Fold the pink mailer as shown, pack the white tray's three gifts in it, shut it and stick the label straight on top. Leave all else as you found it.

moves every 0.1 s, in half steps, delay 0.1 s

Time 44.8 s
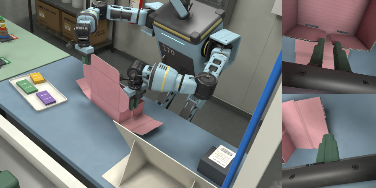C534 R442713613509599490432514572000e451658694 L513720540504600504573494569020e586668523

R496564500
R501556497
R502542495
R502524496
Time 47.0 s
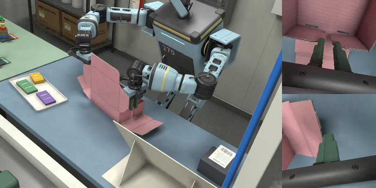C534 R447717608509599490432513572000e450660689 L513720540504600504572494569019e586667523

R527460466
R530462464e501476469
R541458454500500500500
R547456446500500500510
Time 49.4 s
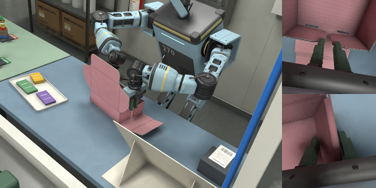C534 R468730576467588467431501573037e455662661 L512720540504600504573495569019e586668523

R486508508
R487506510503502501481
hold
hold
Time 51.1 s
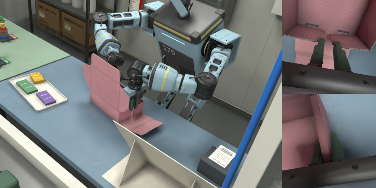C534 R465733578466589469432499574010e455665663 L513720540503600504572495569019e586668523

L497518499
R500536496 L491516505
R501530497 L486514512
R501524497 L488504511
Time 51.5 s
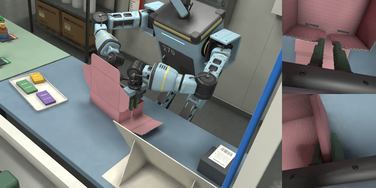C534 R465733578466589469432499574010e455665663 L512720541504600504572495569018e585668523

R501520497 L493492504
R501518497 L499476498e497480499
L503464494500498500492
L510468485498484501500
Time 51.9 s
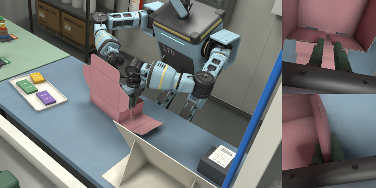C534 R465733578466589469432499573010e455665663 L511716541504600504572494569021e585664523

L517478477498470504492
L523484471498464504500
L524486470497464502494
L524488470498464501500
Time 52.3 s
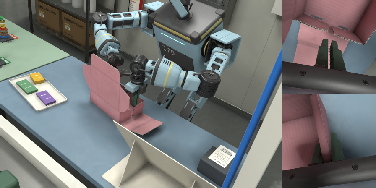C534 R465733578466589469432500573010e455665663 L515711537501600503556497583000e591663520

L526492469499464503500
L530496467501462502500
L531500466503462501500e540496489
L530502464505464502500
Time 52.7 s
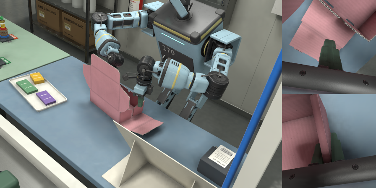C534 R465733578466589469432500573010e455665663 L522709530499600502530498595000e600662518

L532502463505464502500
L534506462505462502500
L532504463505464502500
L532504463505464502500
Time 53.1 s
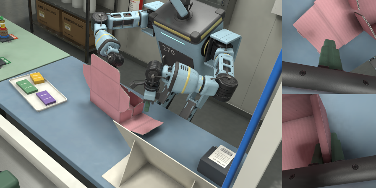C534 R465733578467589469432500573010e455664663 L528709523497600505506495600000e607663516

L530504464504464500500
L531506466504464500500
L530508467505464502500
L526516469505464502500
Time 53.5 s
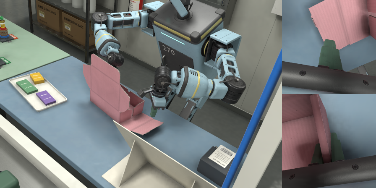C534 R465733578467589469432500573010e455664663 L535709515494600508478491597000e615664515

L523524471504464500500e530502499
L518534476504464500500
L514544480504464500500
L508556491503468498500
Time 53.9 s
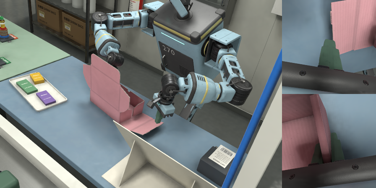C534 R465733578467589469432500573010e455665663 L541714509491599510453487587000e622665515

L501562497502472496500
L497556502502478499500
L497544502502484499500
L498524501
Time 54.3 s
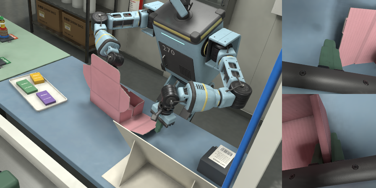C534 R465733578467589469432500573010e455664663 L542727509490599510434486574000e623671516

L497508499500498500500
hold
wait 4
L500500500
hold
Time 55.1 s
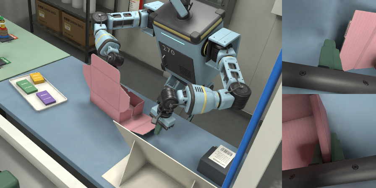C534 R465733578467589469432500573010e455664663 L541729509490599510432486572000e623672516

hold
hold
L493502511500498500500
L487498521500496500500
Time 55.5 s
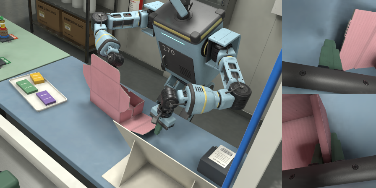C534 R465733578467589469432500573010e455664663 L541729510490599510432486572000e623672516

L486486520
L487472514
L483460514e489480497
L479454519e482476496
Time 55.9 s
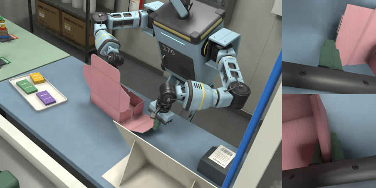C534 R465733578467589469431500573010e455665663 L539723514490599510431486571000e621669515

L473454522
L471456526
L469458527
L465460531
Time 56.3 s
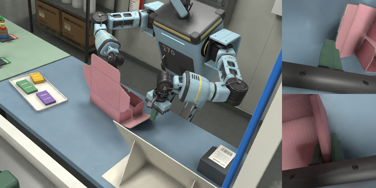C534 R465733578467589469432500573010e455665663 L533713519490599510431486571000e616666515

L455458542
L447458548500498500510
L450466545499498498509
L459478537498500497514
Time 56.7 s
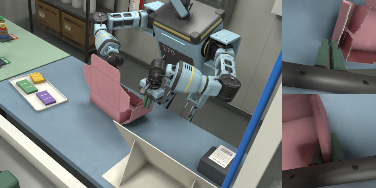C534 R465733578467589469432500573010e455665663 L525705527490599510431486571010e608663516

L463486532496500498500e455484510
L467494530496500498532e458486510
R500518500497500502500 L463500532494500494500e451490514
L463508532492500491539e448492518
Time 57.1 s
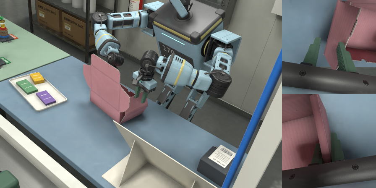C534 R465733578467589469432500573010e455665663 L518702535493600507430490571041e598660518

L468516529491500492500
L474526524490500494517
L474542519493500504500
L472550516495500516500
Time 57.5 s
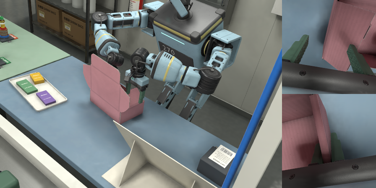C534 R465733578467589469432500573010e455664663 L511706541498600500430499571078e588659522

L475556509500498528500
L477558504500498532495
L482556496489498525500
L485552490475496517488
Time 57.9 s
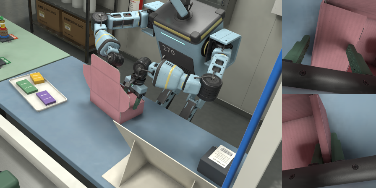C534 R465733578467589469432500573010e455664663 L506719543477597496431486571073e592669520

L490548483467496512500
L496544477465498511487e497508502
L499540478469498511500
L501534477475500509488
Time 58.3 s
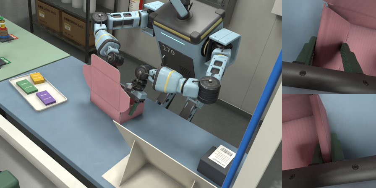C534 R465733578467589469432500573010e455665663 L505728540468591473430497571049e592672521

L504522479487500505500
L509514483494500501486
L509508488
L512506484499498498481
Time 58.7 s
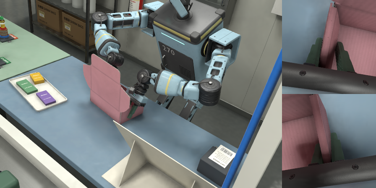C534 R466733578467589469431500573010e455665663 L506731538465588468431498572027e594673520

hold
R498518501 L506508487497498495500
L503506494
L502508495
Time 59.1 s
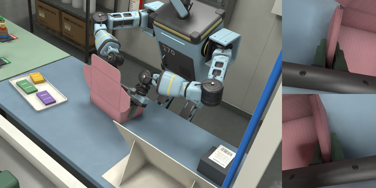C534 R466733578467589469431500573010e455665663 L507730536465588468430498572012e596673520

L502516495
L502528495498500497497
L500538496500500496497
L501542497
